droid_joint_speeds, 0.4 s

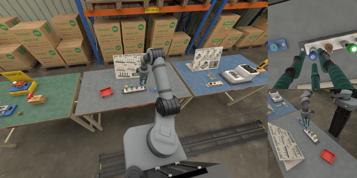R joints 25 -26 54 83 -14 50 -42, 642 -59 130, 0 -1 -100, -50 86 -1, 38. Torso joints 873. Camera 13 155 879, 60 -11 -80, -18 -98 0

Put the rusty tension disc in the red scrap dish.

[-0.20, -0.03, 0.19, -0.12, 0.02, -0.08, 0.25, 0.70, 0.000]
